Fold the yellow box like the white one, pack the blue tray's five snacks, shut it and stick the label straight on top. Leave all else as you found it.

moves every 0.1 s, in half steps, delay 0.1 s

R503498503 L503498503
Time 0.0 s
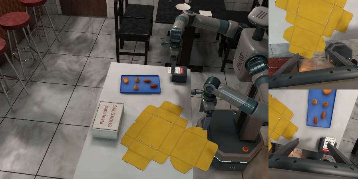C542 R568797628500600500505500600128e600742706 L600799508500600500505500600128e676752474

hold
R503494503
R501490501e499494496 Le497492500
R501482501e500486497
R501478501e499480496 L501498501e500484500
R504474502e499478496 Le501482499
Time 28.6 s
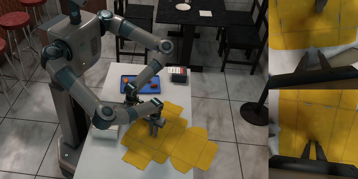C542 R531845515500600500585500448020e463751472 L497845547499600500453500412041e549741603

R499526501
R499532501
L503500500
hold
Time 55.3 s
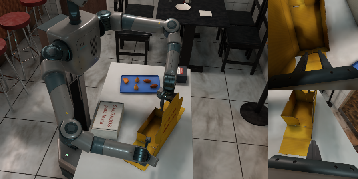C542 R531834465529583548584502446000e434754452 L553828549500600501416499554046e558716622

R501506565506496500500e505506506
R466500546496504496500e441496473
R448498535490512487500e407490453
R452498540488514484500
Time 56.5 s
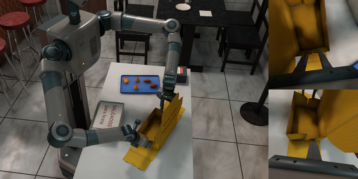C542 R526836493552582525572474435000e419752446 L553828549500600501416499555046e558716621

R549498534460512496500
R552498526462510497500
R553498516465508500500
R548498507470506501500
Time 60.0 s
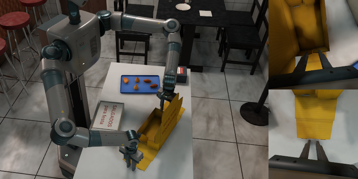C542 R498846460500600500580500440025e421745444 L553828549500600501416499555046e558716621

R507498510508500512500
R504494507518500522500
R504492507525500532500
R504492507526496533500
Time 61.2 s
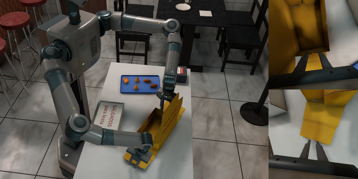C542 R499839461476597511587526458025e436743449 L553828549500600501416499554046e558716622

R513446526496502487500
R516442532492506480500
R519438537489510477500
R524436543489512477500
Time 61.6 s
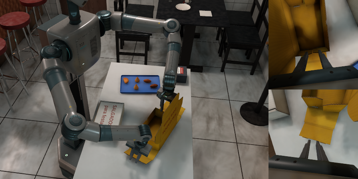C542 R502829465486599506588515454025e431737446 L553828549500600500416500554046e558716622

R528436550489514477500
R535436558492514477515
R547438574502514479500e511478500
R560442589513514482527
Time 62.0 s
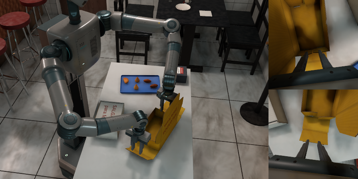C542 R506820472498600501585502448040e429734444 L553828549500600500416500554046e559716622

R562450595517518486500
R560460592516528488524
R548478586511540495500
R539496579508550503520
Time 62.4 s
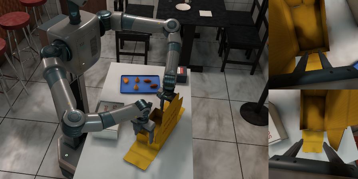C542 R517811489508599510576500434090e436733447 L553828549500600500416500554046e559716622

R525524564508560514500
R514546547508568523500e553530535
R502566531511572529500e543538534
R497572523512570527500
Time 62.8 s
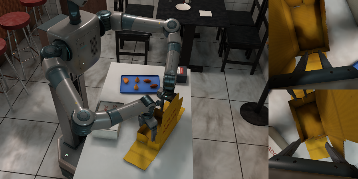C542 R520818499501599513545511411110e445737452 L553828549500600500416499554046e558716621

R499564520511562520500
R505554520507556510487
R512540516499552501500
R512534510490552498479
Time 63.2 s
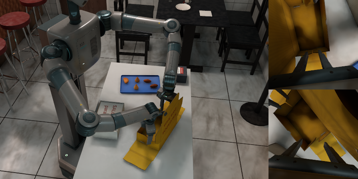C542 R521828502498598518510518402097e447744456 L553828549500600500416499554046e558716622

R511532503483552500500
R510536499480552502487
R509540495480550502500e522514520
R506542489482548504488
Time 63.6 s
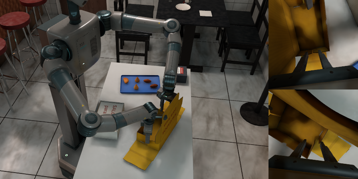C542 R523834502501600507479507402063e449747458 L553828549500600500416500554046e558716622

R502540487486546502500
R499538487490546504487
R495528486494540503500
R495516489499530501491
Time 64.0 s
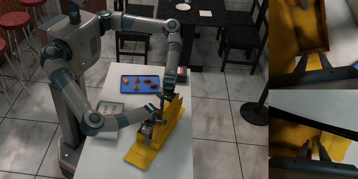C542 R523841500500600500453500411038e451751461 L553828549499600500416499554046e558716622

R495502489500518500500
R493496490500508500493
R495494491
R496494496500500500490
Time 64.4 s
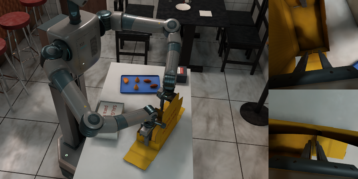C542 R522841498500600500447500415022e449751460 L553828549500600500416499554046e558716622

hold
R499496499500500500487
hold
hold
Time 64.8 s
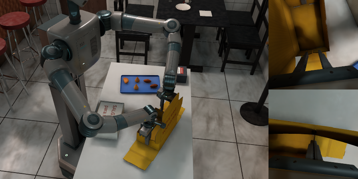C542 R522840498500600500447500415002e449751460 L553828549499600500416499554045e558716622

hold
R499498499500500500527
hold
hold
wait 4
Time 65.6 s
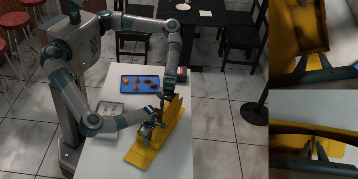C542 R522840497500600500447500415029e449751460 L553828549499600500416499554045e558716622

hold
R501480501
R501446501
R499406496500498500500e499446479
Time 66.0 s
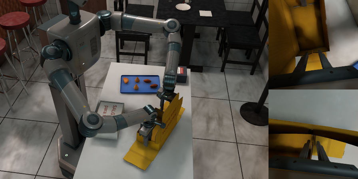C542 R522837497500600500447500415029e449749459 L553828549499600500416499554045e558716621

R490376487500494500500e494428470
R478386468500476500500
R463426447500446500500
R450472424501420501497
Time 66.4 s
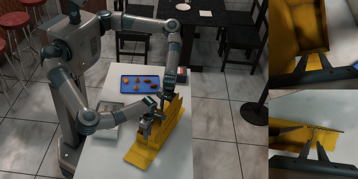C542 R520820494500600500453500412029e447740455 L553828549499600500416499554045e558716621

R440504408501406501500
R436520401500402500500
R438532402500400500500e426490465
R440544408499400501500
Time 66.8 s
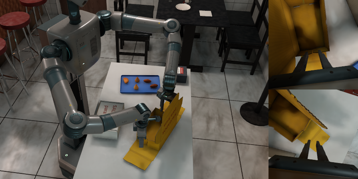C542 R509821476500600501513501401026e431736445 L553828549500600500416499554045e558716622

R444558415499400501500
R448572422499402499497
R453584429499404499500
R463584447499422499500
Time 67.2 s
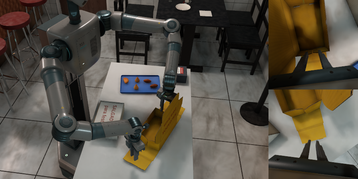C542 R500831464500600501560501420023e423737443 L553828549500600500416499554045e558716622

R480576470
R493562490499480501500e508522509
R501544501
R504526504
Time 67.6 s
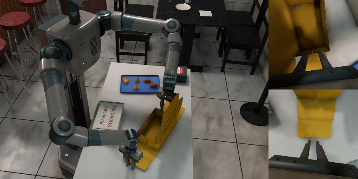C542 R497844458500600500580500440023e420742443 L553828549500600500416499554045e558716622

hold
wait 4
R501500504
hold
hold
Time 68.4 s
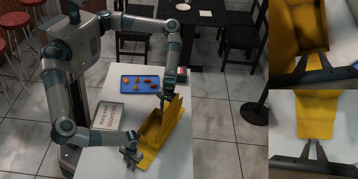C542 R497846458500600500580500440023e421743444 L553828549500600500416499554045e558716621

R508500509
R515500513501498499500
R518500519
R515500519501498501500
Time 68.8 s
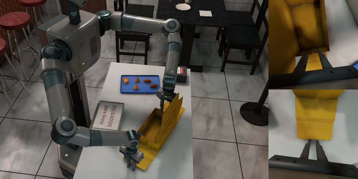C542 R498846460500600500580500440023e423743444 L553828549500600500416500554045e558716621

R510498513508500512500
R507494510516500523500
R505492511525500532500
R507492510526496533500
